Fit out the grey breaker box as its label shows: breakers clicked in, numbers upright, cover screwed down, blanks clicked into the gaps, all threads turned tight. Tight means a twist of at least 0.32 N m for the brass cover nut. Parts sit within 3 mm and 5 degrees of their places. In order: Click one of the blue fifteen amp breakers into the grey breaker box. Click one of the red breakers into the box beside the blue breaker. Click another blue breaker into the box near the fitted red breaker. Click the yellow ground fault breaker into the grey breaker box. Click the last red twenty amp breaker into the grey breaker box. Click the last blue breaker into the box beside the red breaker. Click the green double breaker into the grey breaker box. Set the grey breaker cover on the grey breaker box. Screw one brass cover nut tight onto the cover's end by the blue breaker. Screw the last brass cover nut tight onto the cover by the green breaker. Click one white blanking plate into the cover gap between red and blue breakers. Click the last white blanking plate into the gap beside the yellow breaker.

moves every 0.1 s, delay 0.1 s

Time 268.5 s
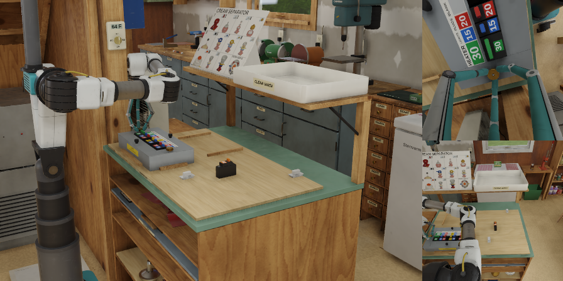C517 R423652782500600500405500532021t500484698i518505699m491512698e459591702

hold
Ri454493480m526466482
Ri453494480m525466482
R498498499500505500500
R498498499500509500500t501526490i453494480m525465482
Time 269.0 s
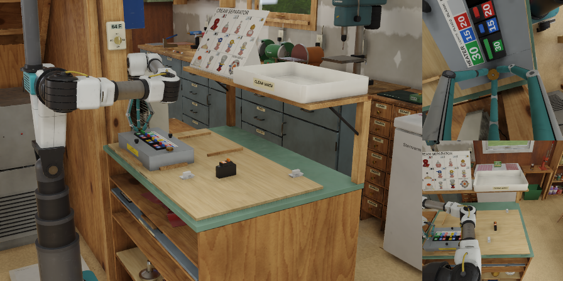C517 R423652782500600500405500532021t500483698i518506699m489511699e459591702

R498499499500512500500
R498499500500513500500i453495479
hold
Rt501526490i452496479m525464481
hold
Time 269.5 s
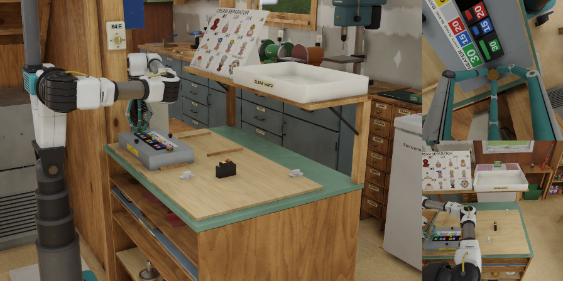C517 R423652782500600500410500544021t500483698i517506699m489511699e459591702

hold
Rt501526490i452497479m524463481
hold
R498499500500501500500t501520493i463492485m523475486
R498499500500495500500t500507498i487498497m507490497
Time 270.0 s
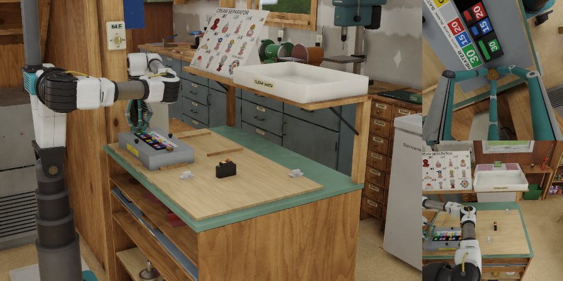C517 R423652782500600500410500544021t500483698i516507699m488510699e459591702

R498499500500489500500t500499500i501499500m500501500
R498499500500484500500i501500500m499501500
R498499500500484499500t500499500i502501500m499501500
R498499500500488499500t500499500i502502500m499501500
R499498500t500497500i503502500m497502500
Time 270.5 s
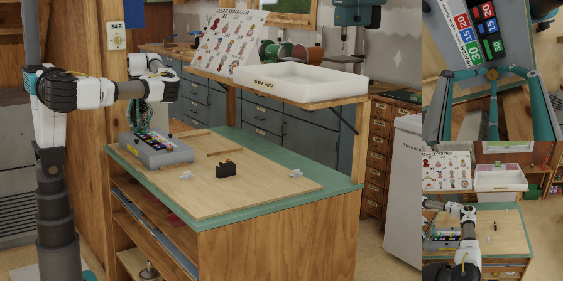C517 R423652782500600500404500530027t500480698i519507699m486512699e459591702

Rt500497500
Ri501501500m497501500
Ri500502500m496500500
Rt500499501i500503500m496500500
hold
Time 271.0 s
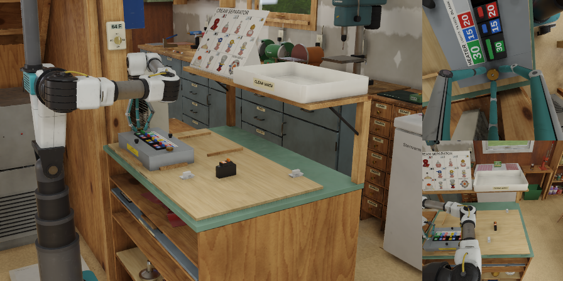C517 R423652782500600500403500526036t500476699i522511699m480513699e459590702

Rt500499501m498499500
R499497500t500497500i502502500m497500500
R500484497500501500500t500495500i504503500m495502500
R503470492499502500500e505481495
R511465475498505499500m498501500e514473482
R520470457497509498500e523466466
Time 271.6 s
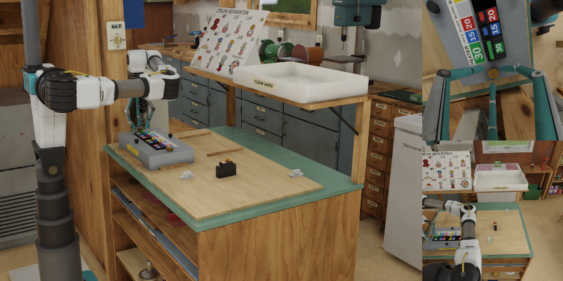C517 R424647781500600500404500527046t500471700i525515699m475515699e460589701

R529481439496512497500e530468450
R536490428495515497500
R539496422494516496500e530475434
R540498419493517496500e527479430
R540499419494517495500e522481430
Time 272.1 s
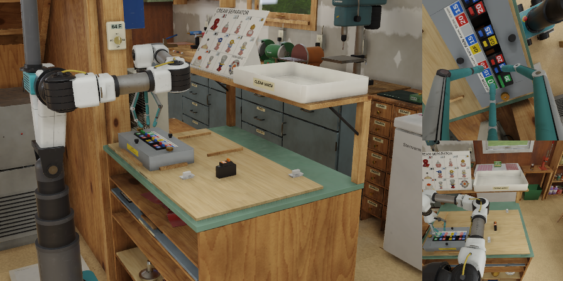C517 R437641757504600495410506542046t500471700i526515699m474515699e471578684

R539499419494516495500
R540499419494516495500e514488425
R540499419494516495500
R540499419494516494500e504483424
R539499419494516494500e500487424
